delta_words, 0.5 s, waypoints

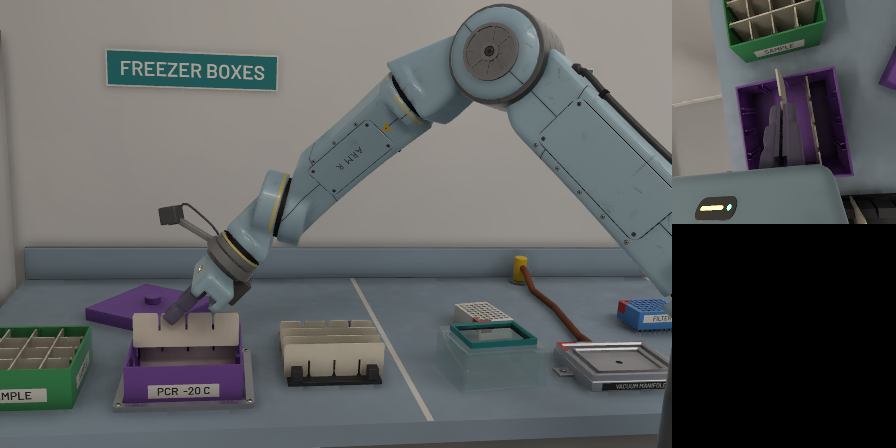R -192 326 873, -69 71 -10, -14 0 99, 1. Camera 419, 1 23 97, 100 -4 0

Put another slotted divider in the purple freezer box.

R down 35 tipaway 0 close 1
